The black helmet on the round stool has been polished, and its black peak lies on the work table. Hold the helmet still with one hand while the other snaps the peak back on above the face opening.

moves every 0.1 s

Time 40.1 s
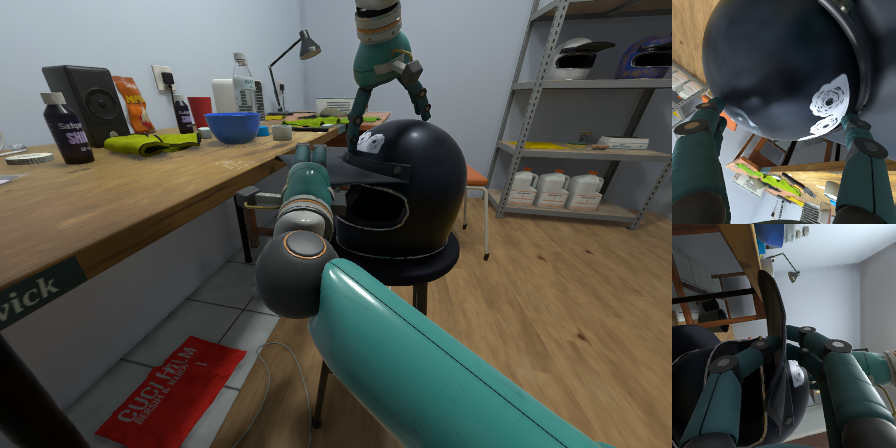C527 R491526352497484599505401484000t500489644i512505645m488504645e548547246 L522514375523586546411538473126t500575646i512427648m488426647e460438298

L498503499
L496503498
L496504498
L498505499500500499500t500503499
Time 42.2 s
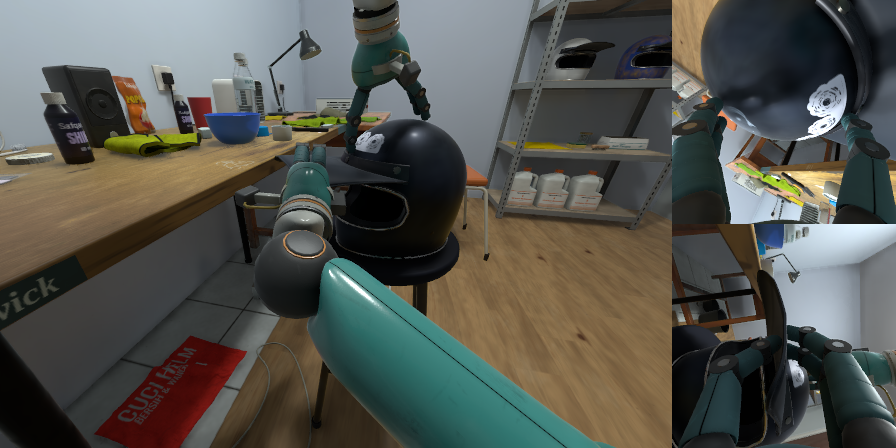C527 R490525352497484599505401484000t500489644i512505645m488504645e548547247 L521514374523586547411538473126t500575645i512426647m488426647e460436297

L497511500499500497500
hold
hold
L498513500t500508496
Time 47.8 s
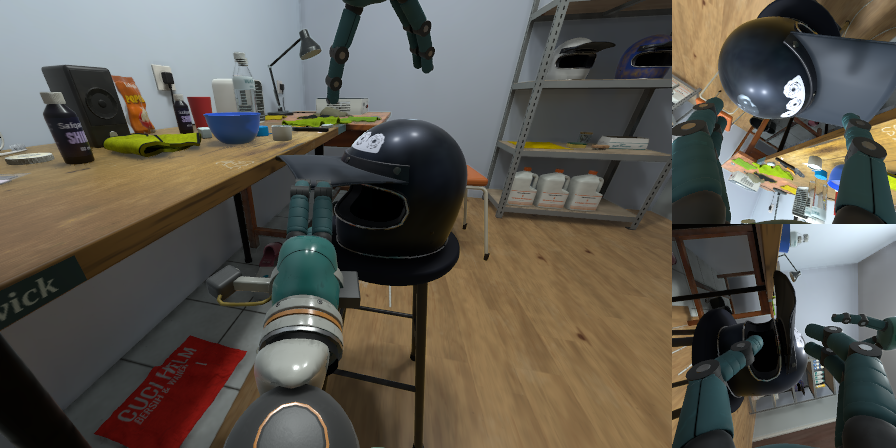C527 R492535323496484599504401484046t500468645i512531646m488531647e558549227 L514494358516589542409530471126t500575646i512426647m488426647e457413285

hold
hold
hold
hold
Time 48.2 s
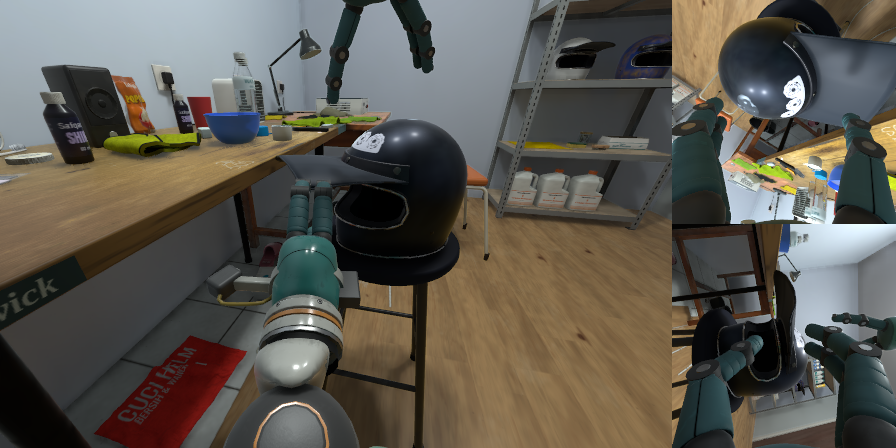C527 R493535323497484599504401484046t500468645i512531646m488531647e558549227 L514494358516589542409530471126t500575646i512426647m488426647e457413285

hold
hold
hold
hold
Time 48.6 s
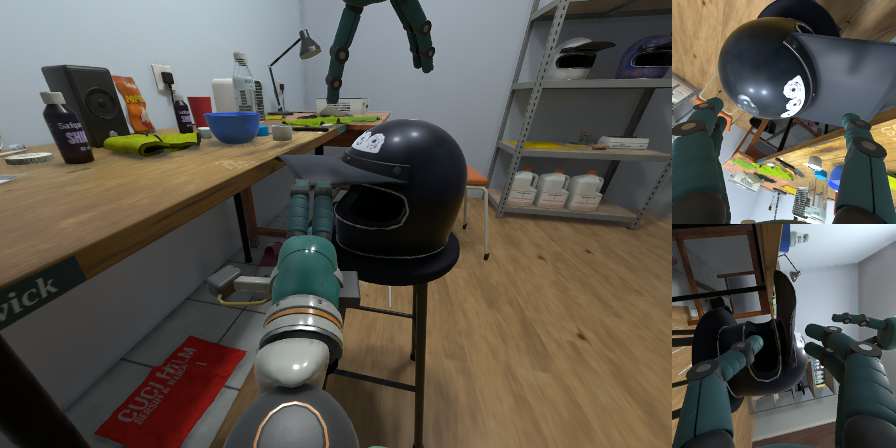C527 R492535323497484599504401484046t500468645i512531646m488531647e558549227 L514494358516589542409530471126t500575646i512426647m488426647e457413285

done
